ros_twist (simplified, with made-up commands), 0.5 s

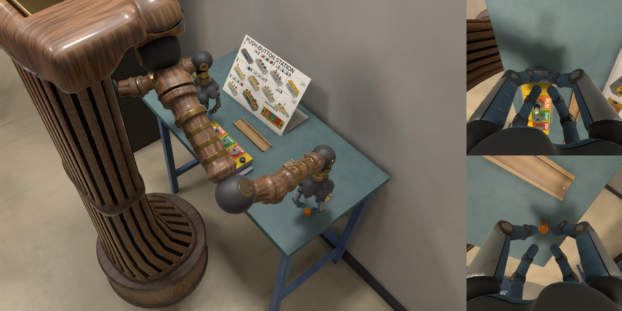R 402 -653 88, 0 0 -100, -41 -91 0, 46, tips 0 -33 179, 33 0 179, 0 33 179, -32 0 179. L 413 -18 108, 0 0 -100, 77 64 0, 25, tips 0 22 178, 23 0 178, 0 -23 179, -23 0 179. Base. Camera -415 -1074 1458, 43 45 -78, 73 -68 1

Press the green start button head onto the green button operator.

right_twist: {linear: {x: -0.004, y: -0.003, z: 0.000}, angular: {x: 0.00, y: 0.00, z: 0.00}}
right_gripper: {position: 0.047}
right_thumb: {thumb_x: 0.000, thumb_y: 0.000, thumb_z: 0.000}
right_index: {index_x: 0.000, index_y: 0.000, index_z: 0.000}
right_middle: {middle_x: 0.000, middle_y: 0.000, middle_z: 0.000}
right_ring: {ring_x: 0.000, ring_y: 0.000, ring_z: 0.000}
left_twist: {linear: {x: -0.007, y: -0.002, z: 0.001}, angular: {x: 0.00, y: 0.00, z: 0.00}}
left_gripper: {position: 0.026}
left_thumb: {thumb_x: 0.000, thumb_y: 0.000, thumb_z: 0.000}
left_index: {index_x: 0.000, index_y: 0.000, index_z: 0.000}
left_middle: {middle_x: 0.000, middle_y: 0.000, middle_z: 0.000}
left_ring: {ring_x: 0.000, ring_y: 0.000, ring_z: 0.000}
cmd_vel: {linear: {x: 0.002, y: 0.000}, angular: {z: -0.001}}
